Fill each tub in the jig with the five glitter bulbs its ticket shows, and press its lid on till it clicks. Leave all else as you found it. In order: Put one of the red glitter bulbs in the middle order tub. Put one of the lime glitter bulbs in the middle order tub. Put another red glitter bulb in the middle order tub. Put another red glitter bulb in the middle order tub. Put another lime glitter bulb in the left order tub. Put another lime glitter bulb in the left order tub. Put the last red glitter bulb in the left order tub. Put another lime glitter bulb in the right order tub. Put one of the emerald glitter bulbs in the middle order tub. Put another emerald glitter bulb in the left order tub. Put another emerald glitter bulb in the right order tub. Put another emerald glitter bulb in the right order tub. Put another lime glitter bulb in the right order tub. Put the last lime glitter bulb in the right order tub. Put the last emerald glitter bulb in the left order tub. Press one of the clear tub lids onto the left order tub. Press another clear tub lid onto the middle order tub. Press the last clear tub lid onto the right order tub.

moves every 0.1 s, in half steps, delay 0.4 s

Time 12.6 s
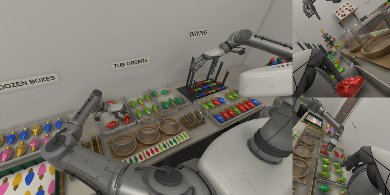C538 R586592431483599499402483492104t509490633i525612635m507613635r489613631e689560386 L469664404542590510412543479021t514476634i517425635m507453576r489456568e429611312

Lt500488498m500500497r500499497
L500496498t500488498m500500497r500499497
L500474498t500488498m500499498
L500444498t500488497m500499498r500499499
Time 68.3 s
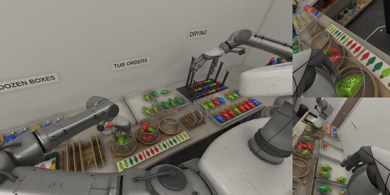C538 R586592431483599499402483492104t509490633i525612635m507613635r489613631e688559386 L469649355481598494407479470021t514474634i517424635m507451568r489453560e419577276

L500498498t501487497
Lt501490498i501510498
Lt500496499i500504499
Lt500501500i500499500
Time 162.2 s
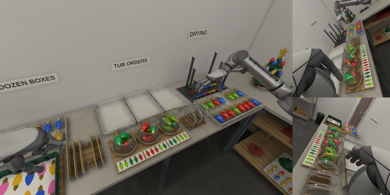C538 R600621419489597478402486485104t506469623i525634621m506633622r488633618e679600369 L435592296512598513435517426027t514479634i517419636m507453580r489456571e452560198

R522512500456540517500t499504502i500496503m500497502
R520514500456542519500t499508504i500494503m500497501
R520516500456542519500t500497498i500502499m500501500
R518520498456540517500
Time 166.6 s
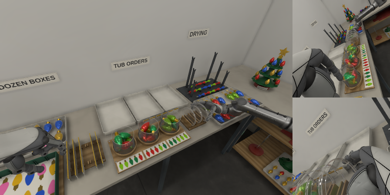C538 R590654410413524456455500589104t508483629i525620630m506619631r488616630e704629345 L435592296511598513435517426027t514479634i517419636m507453580r489456571e452559198

R500484498t499519503i498482505m500494501r501495501
R500460498t499523503i498479506m500492501r501494502
R500428498t499523503
R502408498504496498500t499523503r501493502e514434518
R492390496510492496500t498523503i497480505r501492502e505424526
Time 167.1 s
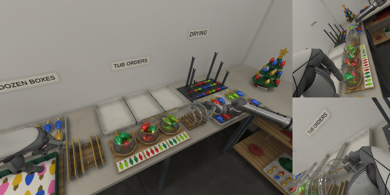C538 R590654410413524456455500589104t508486630i526621630m506617633r488616630e704629345 L435592296511598513435517426027t514479634i517419636m507453580r489456571e452559198

R476378490516484492500t498523503r501491502e493418534
R444394475522478488500t498523503e473434541
R407432460530474485500t498523503i497482505e445460553
R379470448534470485500t498523503e423478561
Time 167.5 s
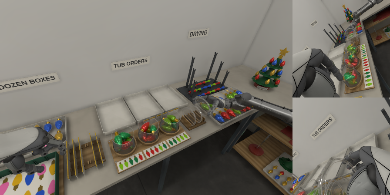C538 R590639409414526455453499588104t508487630i526620631m506616633r488616630e706620347 L435592296511598513435517426027t514479634i517419636m507453580r489456571e452559198

R369488443534470485500t498523503
R369494441534470485500t498523503
R369496439534472485500t498523502m501492501
R369496437534472485500t498523502
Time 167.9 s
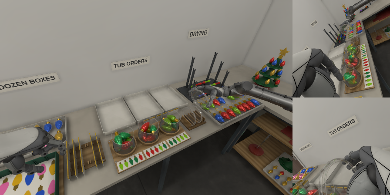C538 R576622403425541448439489579104t508486630i526619631m506616633r488616630e702607355 L435592296511599513435517426027t514479634i517419636m507453580r489456571e452559198

R369496437534472483500t497522502r502491502e375478546
R369498437534472483500t497521502i497480506e363472539
R369498439534472485500t497521502e357474529
R369498437534470485500t497521502e346472519
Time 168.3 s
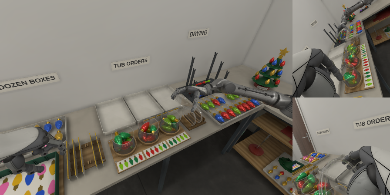C538 R550622392443562446422480560104t509487631i526620631m507617632r488616630e682604367 L435592296511599513435517426027t514479634i517419636m507453580r489456571e452559198

R369498437534470485500t497521502i497478506e340466507
R369498435536472485500t496520502
R369498435536472485500t496520502
R369504435534472485500t496520502r502489502
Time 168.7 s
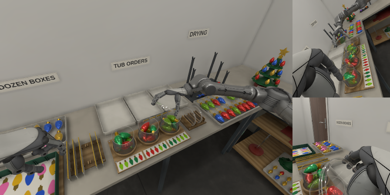C538 R523622380462580453410479537104t509488631i526621630m507617632r488617630e655598375 L435592296511599513435517426027t514479634i517419636m507453580r489456571e452559198

R371516435536470485500t496520502i497479506
R387536442534472485500t496520502e343480433
R411558452532474487500t496520502r502490502e373494434
R439564467524480490500t496520502
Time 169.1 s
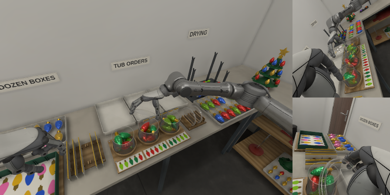C538 R497623368481593468402484512104t509487631i526620630m507617632r488617630e623591375 L435592296511599513435517426027t514479634i517419636m507453580r489456571e452560198

R462554479518486492500t495520502
R480534488510492496500t495520502
R492514492506496500500t495520502r503490503
Rt495520502
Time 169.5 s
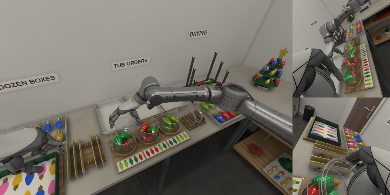C538 R475632358497599488401496490104t509487631i526620630m507617632r488616630e593586363 L435592295511598513435517426027t514479634i517419636m507453580r489456571e452559198

Rt495520502i496479506r503489503
R504498500t495519502r502488503
Rt495519502r502487503
Rt495519502
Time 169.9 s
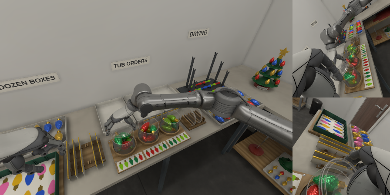C538 R471638356500600494401499485104t508487631i526620630m507617632r489617630e584588357 L435592296511598513435517426027t514479634i517419636m507453580r489456571e452559198

R506498500t495520502
Rt495520502i497479506
Rt494520502
Rt494519502
Rt494519502
R504500498t494519502
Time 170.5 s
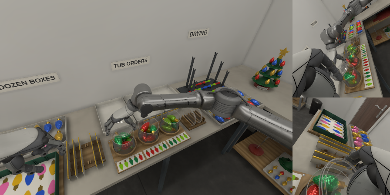C538 R471638356500600494401499485104t508487631i525620630m507617632r489616630e584588357 L435592296512598513435517426027t514479634i517419636m507453580r489456571e452559198

R506502498504500500500t494519502
R508506496506500502500t494519502
R508508496508500502500t494519502
R508510496508500502500t494519502
R508508496508500500500t494519502
R506510494506500500500t494519501
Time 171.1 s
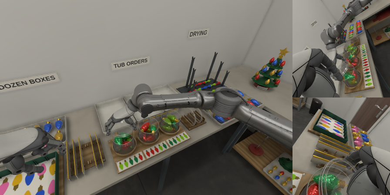C538 R472638357500600495401499485104t508487631i525620630m507617632r489616630e585588357 L435592296512598513435517426027t514479634i517419636m507453580r489456571e452559198

R504508496t494519501
R504510496t493518501r503487503
R504508496t493518501i497478506
R504506494t493518501
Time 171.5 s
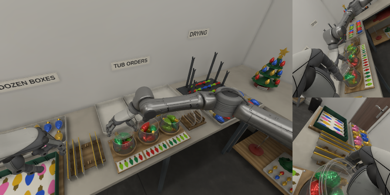C538 R473641356499600501401499485104t508487631i525620630m507617632r489616630e586589359 L435592296512598513435517426027t514479634i517419636m507453580r489456571e452559198

R504504490t493518501m500491502r502486503
R504500488t493518501
R504500488502500500500t493518501
R502500490504500502500t493518501
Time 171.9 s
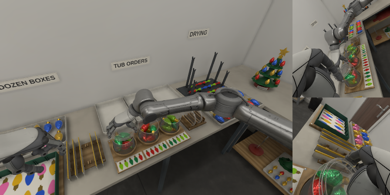C538 R473643356499600502401499485104t509487631i525620630m507617632r489616630e587590359 L435592296512598513435517426027t514479634i517419636m507453580r489456571e452559198

R500502492510500502500t493518501
R500504492512500502500t493518501r503486503
R504502494512500502500t493518501
R510502496508500502500t493518501e500496502
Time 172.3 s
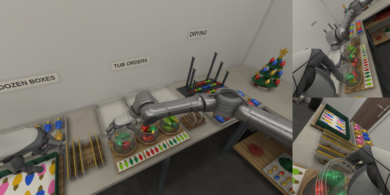C538 R473644354499600502401499485104t509487631i526620630m507617633r489616631e587591359 L435592296512598513435517426027t514479634i517419636m507453580r489456571e452559198

R512502498508498502500t493518501e504494504 Le498504504
R512504500508500502500t493518501r503485503
R506504500508500500500t493518501
R502504498508500500500t493518501
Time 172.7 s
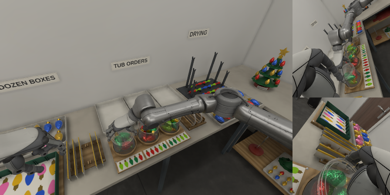C538 R473645353498599510401499485104t508487631i526620631m507617633r489616631e587590359 L435592296512598513435517426027t514479634i517419636m507453580r489456571e452559198

R498506498512500500500t493518501
R498506500514500502500t493518501
R498504500t493518501i496478506
R502506500t493518501
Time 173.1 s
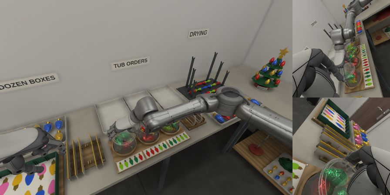C538 R474645353496599515401499485104t508487631i526620631m507617633r489616631e589589360 L435592296511598513435517426027t514479634i517419636m507453580r489456571e452559198

R502508500502500500500t493518501
R504510500t493518501
R504512500t493518501i497479506
R502516500t493518501
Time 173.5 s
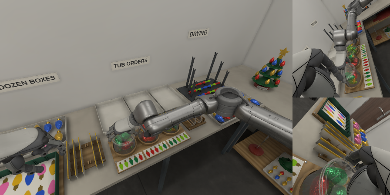C538 R473647354495597523401499484104t508487631i525620631m507617633r489616631e588590359 L435592296511598513435517426027t514479634i517419636m507453580r489456571e452559198

R502520500t493518501
R504524500t493518501
R504528500t499525503i499480506r500493502
R502528500t499525503
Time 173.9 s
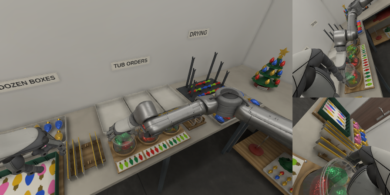C538 R473647354495597524401499484104t508487631i525620630m507617633r489616631e588590359 L435592295511598513435517426027t514479634i517419636m507453580r489456571e452559198

R500500500500500500500t499525503
R502500500t499525503
Rt499525503i499480506m500491501
Rt500525503
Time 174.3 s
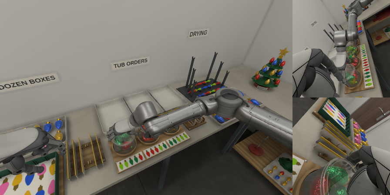C538 R473648354495597524401499484104t508487631i525621630m507617633r488616631e587591359 L435592295511598513435517426027t514479634i517419636m507453580r489456571e452559198

Rt500525503
Rt500525503
Rt500522503i499482506m500492501r501493502
R504502498500500500500t500510502i499492503m500496501r500497501
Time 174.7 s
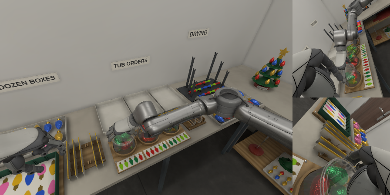C538 R473647354495597524401499484104t508487631i525621630m507617633r488617631e588591359 L435592296512598513435517426027t514479634i517419636m507453580r489456571e452560198

R504500498t500499500i500499500m500501500r500501500
Ri500499500
R502498498t500499499i500499500m500500499r500500499
Ri500500499m500500499r500500499
R504496500t500500499i500501499m500502498r500502498
R504494500t499494497i500505496m500507495r501507496
Rt499491496i500506496m500507495r501509493
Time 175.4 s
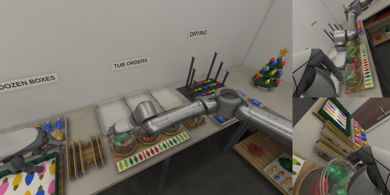C538 R473647354496597524401499484104t508484630i525623629m507619633r487618630e588591359 L435592296512598513435517426027t514479634i517419636m507453580r489456571e452559198

R502494498i500504497r501507495
R502494498t500497499i499500500m500502499r501503497
R502476500i499497502
R504450500
R518418506496502502500
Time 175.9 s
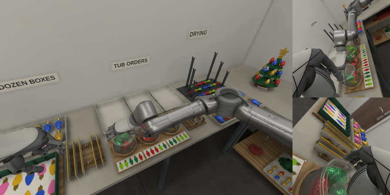C538 R473647354495597524401499484104t508479627i525627626m507624628r488624626e588590359 L435592296512598513435517426027t514479634i517419636m507453580r489456571e452559198

R536398515490506506500
R569414535480512510500e575466543
R603448552472518513500e613494558
R625476564466522515500
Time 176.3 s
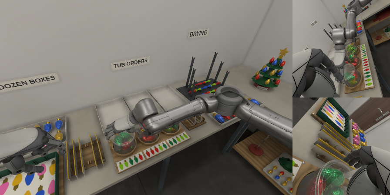C538 R473642354495597524401499484104t507477626i525626626m507626627r489627623e588588360 L435592296512598513435517426027t514479634i517419636m507453580r489456571e452559198

R633490567462524517500
R633492565462524517500
R631496563462524517500e652534523
R631496563462524515500
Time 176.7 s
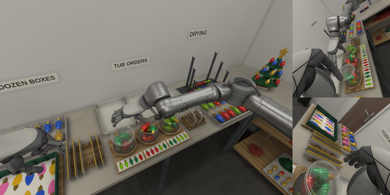C538 R485626360490599513401491492104t507477626i524626627m507626627r489627623e603581368 L435592295512598513435518426027t514479634i517419636m507453580r489456571e452559198

R633496565464524517500
R633498565464522517500
R633498565462522517500
R631498563462522517500
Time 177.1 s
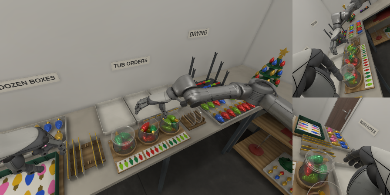C538 R511624372477597490403479513104t507477626i524625627m507626627r489627623e635589377 L435592296512598513435517426027t514479634i517419636m507453580r489456571e452560198

R633498563462524517500e617508462
R633496563464524517500e611504456
R633498563464524517500
R631502561462524517500
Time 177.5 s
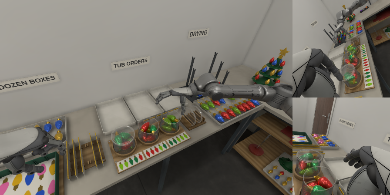C538 R537623384462588471410473534104t507477626i524625627m507626627r489627623e665594374 L435592296512598513435517426027t514479634i517419636m507453580r489456571e452559198

R631508561460524519500
R621526556456528521500
R609546548450530523500e553546455
R587560538450530523500e541550459
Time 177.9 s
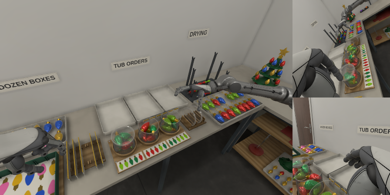C538 R562622397446573458421473556104t507477626i524625627m507626627r489627623e689595365 L435592296512598513435517426027t514479634i517419636m507453580r489456571e452560198

R567566529456528523500e529562463
R548558519464524517500e519564468
R534546511472518513500
R518524504484510508500
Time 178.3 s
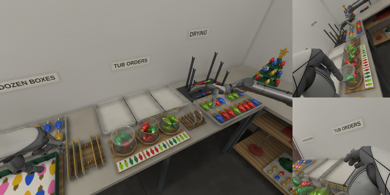C538 R586625408428549452438483576104t507477626i524625627m507626627r489627623e704602354 L435592296512598513435517426027t514479634i517419636m507453580r489456571e452560198

R508510500
hold
R500498498500500500500
Rt500499500i500501500
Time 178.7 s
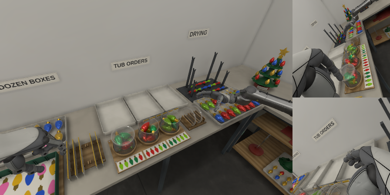C538 R596636413414526455453498588104t507477626i524625627m507626627r489627623e709613347 L435592296511598513435517426027t514479634i517419636m507453580r489456571e452560198

R488508492t499495498i500504497m500504497r500504497
R470522483
R450538475
R437548467r500501499
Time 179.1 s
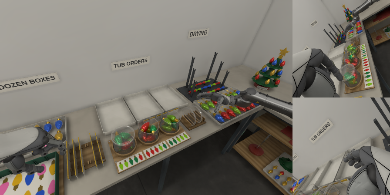C538 R597637413413524456455500589104t507477626i524625627m507626627r489627623e709615347 L435592296511598513435517426027t514479634i517419636m507453580r489456571e452560198

R439552467
R451550471
R466542481
R478532488
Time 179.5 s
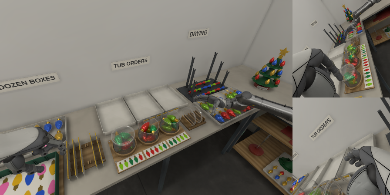C538 R590643409413524456455500589104t507474626i525629624m507630624r489631620e707617348 L435592296511599513435517426027t514479634i517419636m507453580r489456571e452560198

R488520492
hold
hold
hold
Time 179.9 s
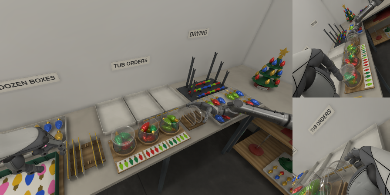C538 R580653405413523456455500589104t507474626i525629624m507630624r489631620e702624349 L435592296511598513435517426027t514479634i517419636m507453580r489456571e452560198

Rt500503501i500497502m500497502r500497502
Rt501507502i500494505m500494505r500494505
Rt501510504i500491507m500490507r500491507
Rt501511505i500489507m500489507r500489507
Rt501510505i500488506m500488506r500488507
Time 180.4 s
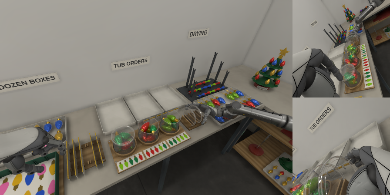C538 R579655404413524456455500589104t507474626i525629624m507630624r489631620e701625350 L435592296511598513435517426027t514479634i517419636m507453580r489456571e452560198

Rt499497499i500496502m500496502r500493504
Rt499503500i499494502m500501498
Rt500510503i499491503m500502498
Rt500516504i499490503m500499499
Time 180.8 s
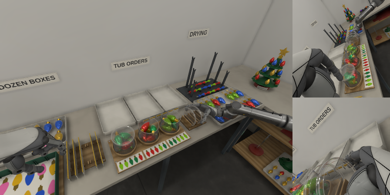C538 R579655404413524456455500589104t508481629i525623630m507619632r489620628e701625350 L435592296511598513435517426027t514479634i517419636m507453580r489456571e452560198

Rt500513504
Rt500516503i499487505m500495502r500497501
Rt500514503i498487505m500495502r500496501
Rt500513503i498486505
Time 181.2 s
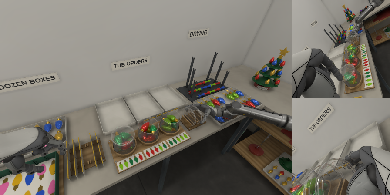C538 R579655404413524456455500589104t508481629i525620631m507618631r489615631e701625350 L435592296511598513435517426027t514479634i517419636m507453580r489456571e452560198

R500492500t500517503i498481506m500494501
R500470500t500525504i498477507m500492502r500496501e502474510
R502442498t500526504e508450514
R502416498504496498500t499525503m500491501r501495501
R498400498508494496500t499525503
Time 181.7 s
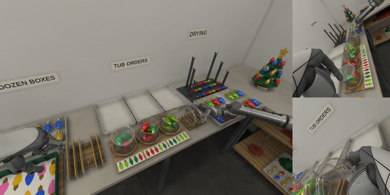C538 R579655404413524456455500589104t508485630i526622630m507616633r489614631e701625350 L435592296511598513435517426027t514479634i517419636m507453580r489456571e452560198

R486384496514486492500t499525503
R466386487524478488500t499524503i497477506
R438414477534470485500t499524503e451442545
R413450466542462481500t499524503i496478506e427462555
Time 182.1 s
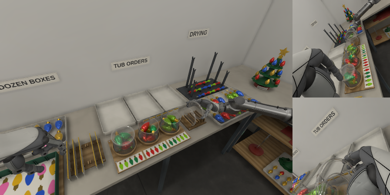C538 R579642404414525456454499589104t508486630i526622630m506617633r488614631e703616352 L435592296511598513435517426027t514479634i517419636m507453580r489456571e452559198

R399478460544460479500t499524503
R395492456546460477500t499523503
R395494456546462477500t499523503
R397494454546462477500t498523503
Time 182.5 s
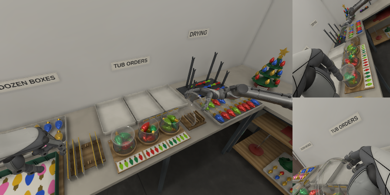C538 R570624400425541448439489578104t508486631i526621630m506617633r488615631e699601358 L435592296511599513435517426027t514479634i517419636m507453580r489456571e452559198

R395496454544462479500t498523503i497478507m501490502e379470540
R395496454544460479500t498523503r502494502
R395496452546460479500t498523503i497477507
R397500452546462479500t498523502i497475507m501490501r502493502
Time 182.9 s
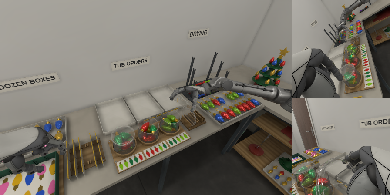C538 R549623392450569448417479552104t508486631i525621630m506617633r488615631e680596369 L435592296511599513435517426027t514479634i517419636m507453580r489456571e452560198

R397512450546462479500t498523502r501492502
R403530452544464479500t498523502i496476507e358478493
R419552460536468483500t497522502e378488486
R439560469528476489500t497522502r502492502e408504484
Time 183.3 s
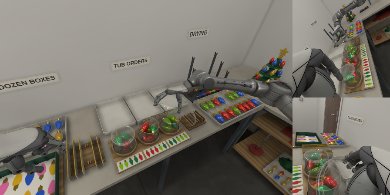C538 R528624383476590463403482519104t508486631i526623630m507617633r489615631e654590376 L435592296511599513435517426027t514479634i517419636m507453580r489456571e452560198

R462554479520484492500t497522502
R478536488512490496500t497522502
R492518494506496498500t497522502
Rt497522502
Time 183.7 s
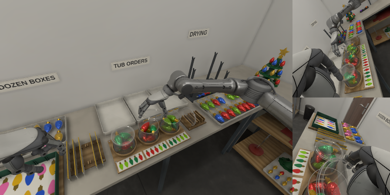C538 R510632376497599486401495491104t508487631i525622630m507617633r489615631e626585375 L435592295511598513435517426027t514479634i517419636m507453580r489456571e452559198

Rt497522502
Rt497522502
R504500500t497522502r502491502
R506504500502500502500t497521502
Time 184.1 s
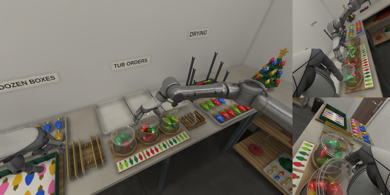C538 R505639374501600494401500484104t508487631i525622630m507617633r489615631e617587373 L435592296511598513435517426027t514479634i517419636m507453580r489456571e452560198

R506508500504500502500t496521502
R508510500506500502500t496521502
R508510500t496521502
R506510498504500500500t496521502
R504510496t496521502
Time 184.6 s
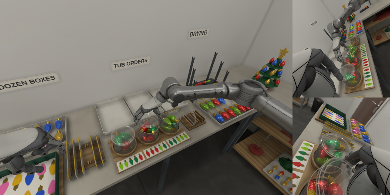C538 R505639374500600494401499485104t508487631i525622630m507617633r489615631e618588374 L435592296512598513435517426027t514479634i517419636m507453580r489456571e452560198

R502508496t496521502
R502508496t496521502
R504506494t496521502
R504504492t496521502
